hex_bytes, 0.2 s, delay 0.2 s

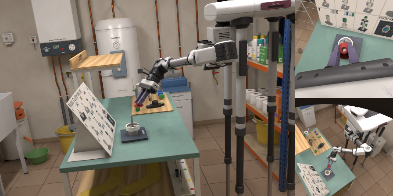R -84 401 1337, -61 70 -36, -52 -1 86, 21. Base. Camera 572, -3 28 96, 100 10 0

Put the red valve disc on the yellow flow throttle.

8157F985D7EB800815DA1800800800
